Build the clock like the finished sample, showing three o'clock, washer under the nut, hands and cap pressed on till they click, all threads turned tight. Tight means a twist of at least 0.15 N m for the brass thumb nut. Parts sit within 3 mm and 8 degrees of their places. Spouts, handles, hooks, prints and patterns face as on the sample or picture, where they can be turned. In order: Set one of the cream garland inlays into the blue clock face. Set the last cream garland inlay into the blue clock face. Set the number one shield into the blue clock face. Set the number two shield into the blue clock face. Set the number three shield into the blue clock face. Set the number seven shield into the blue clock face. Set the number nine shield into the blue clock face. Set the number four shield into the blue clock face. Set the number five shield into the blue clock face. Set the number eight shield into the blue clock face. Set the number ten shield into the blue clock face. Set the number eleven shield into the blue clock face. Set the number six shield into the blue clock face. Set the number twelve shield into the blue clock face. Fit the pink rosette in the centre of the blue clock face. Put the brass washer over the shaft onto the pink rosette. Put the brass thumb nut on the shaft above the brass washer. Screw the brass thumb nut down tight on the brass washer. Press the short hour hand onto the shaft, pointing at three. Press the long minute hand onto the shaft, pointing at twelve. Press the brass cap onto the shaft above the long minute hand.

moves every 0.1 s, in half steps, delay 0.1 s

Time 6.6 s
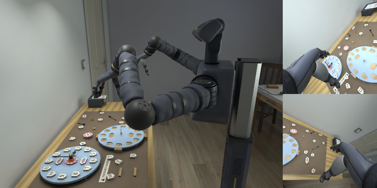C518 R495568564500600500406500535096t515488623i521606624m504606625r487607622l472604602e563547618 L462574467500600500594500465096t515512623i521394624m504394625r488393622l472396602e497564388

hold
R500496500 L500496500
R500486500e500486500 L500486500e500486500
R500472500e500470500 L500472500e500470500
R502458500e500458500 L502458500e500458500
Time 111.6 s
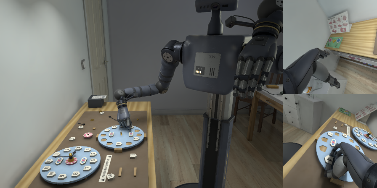C518 R481645523530596499497500400022t517521607i517571608m506545563r490542556l479541551e533598583 L568540376500600500566500575096t515512623i521394624m504394625r488393622l472396602e655531381

R467474490501502508500t500502500m500498507r500499504l500498505
R440476484502502513500m500499509
R419482478501504516500r500499506
R405488472501506520500m500501505l500500502
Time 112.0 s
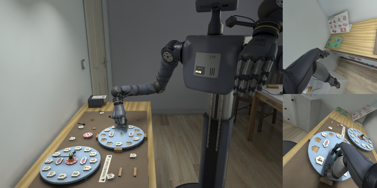C518 R471640521523597500495501400019t517523607i517571608m506543570r490541560l478539556e528597583 L569540376500600500566500575096t515512623i521394624m504394625r487393622l472396602e655531381

R399492471500506522500r500500504
R398496470500504522500r500500502l501500502
R398498470500504522500r500500502
R396498470502506523500r500500501l501500502
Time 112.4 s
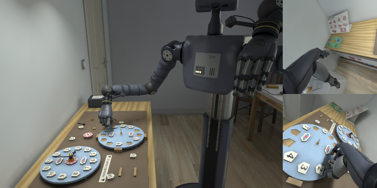C518 R448639514507600499492500400019t517523607i517571608m506544574r490540565l478539558e514597576 L568540376500600500566500575096t515512623i521394624m504394625r488393622l472396602e655531381

R396500470502506523500e445496452
R398500470502506525500
R398504470502506525500
R398508470502506523500
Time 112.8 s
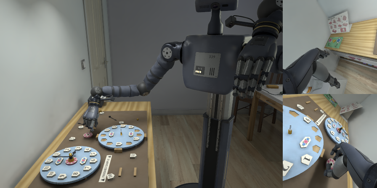C518 R425639508491600501487500401019t517523607i517571608m506544574r490540566l479539559e502596567 L568540376500600500566500575096t515512623i521394624m504394625r488393622l472396602e655531381

R399514471502504523500
R407520472503504521500
R421522476503504519500
R444516482502504514500
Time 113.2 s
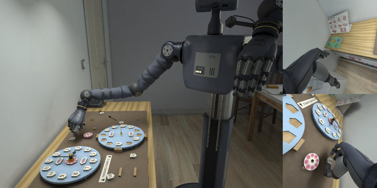C518 R404642503477597504484500401019t517523607i517571608m506544574r490540566l479539559e490592554 L568540376500600500566500575096t515512623i521394624m504394625r488393622l472396602e655531381

R466510488500502510500
R485506493
hold
hold
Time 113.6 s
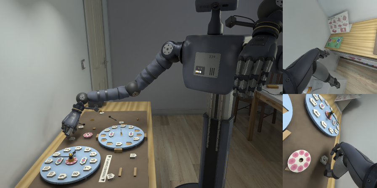C518 R397644501471596505483500401019t517523607i517571608m506544574r490540566l479539559e486590548 L568540376500600500566500575096t515512623i521394624m504394625r488393622l472396602e655531381

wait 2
R502502500
R502508500
R502516500
R502522500
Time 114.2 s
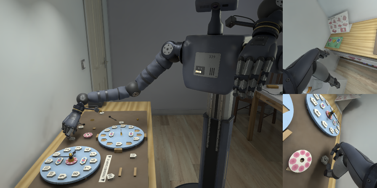C518 R397645501471596505483500401019t517523607i517571608m506544574r490540566l479539559e486591548 L568540376500600500566500575096t515512623i521394624m504394625r488393622l472396602e655531381

R502524500
R502520498t501504500i500495500
R502514498t501505500
R500508500i500494500
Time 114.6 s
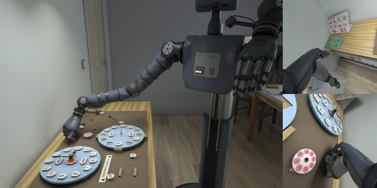C518 R397650501471596505483500401016t517525607i517568608m506544574r490540566l479539559e486591546 L568540376500600500566500575096t515512623i521394624m504394625r487393622l472396602e655531381

R500504500i501494500
R500502500502500500500t499499499i500498499
Rt500502498i501496497m500500498r500500498l500500499
Rt500505498i501495497m500500497r500500497l500500497
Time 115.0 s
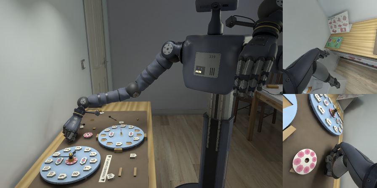C518 R397651501471595505483500401014t517525606i517565608m506544574r490540566l479539559e486591546 L569540376500600500566500575096t515512623i521394624m504394625r488393622l472396602e655531381

Rm500500497
Rm500500497r500500497
R500502500m500500497r500500497l501501498
Rm500500497l501501498
Rm500500497r500500497l501501498
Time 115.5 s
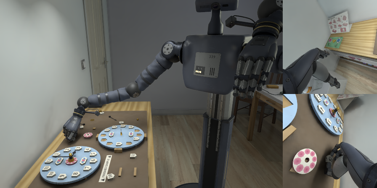C518 R397651501471595505483500401013t517527606i518566608m507544570r490540562l479539556e486591546 L569540376500600500566500575096t515512623i521394624m504394625r487393622l472396602e655531381

R500496500m500500497l500500498
R502486500m500500497r500501497l500500498
R514470502
R530454505500498500500m500500497r500501498l500501498
